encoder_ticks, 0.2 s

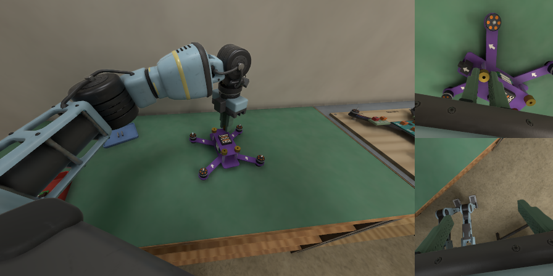R joints 26 122 29 122 128 -90 42, 366 -339 205, 0 0 -100, 0 -100 0, 110. L joints 125 17 -82 71 -89 99 -162, 604 91 76, -1 -1 -100, -59 -81 1, 17. Torso joints 331. Base. Head 19 44. Camera 216 27 386, 68 24 -69, 33 -95 0
2349,3432,2379,3439,3504,1027,2527,110,3474,2239,1112,2852,1030,3177,204,17,331,0,0,2048,2264,2544

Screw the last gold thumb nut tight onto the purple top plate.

2349,3432,2379,3439,3504,1027,2527,110,3474,2240,1113,2852,1030,3177,184,12,331,0,0,2048,2264,2544
